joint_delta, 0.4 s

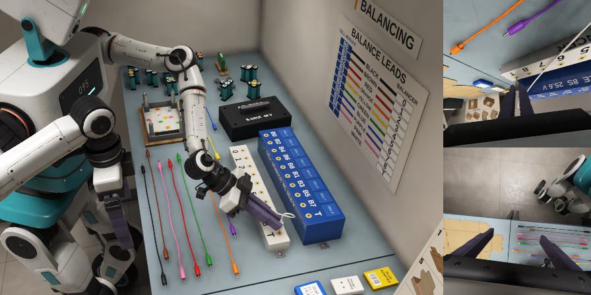R joints 126 67 -99 116 -69 102 -155, 379 -300 273, 8 3 -100, -42 91 0, 128. L joints 94 -8 -122 66 49 -58 106, 672 -59 78, 79 2 -62, -7 100 -5, 11. Torso joints 356. Base. Camera 730 -879 982, -19 75 -63, 97 25 0

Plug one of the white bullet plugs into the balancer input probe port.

R499499500499500500499500 L484497495487488506504489
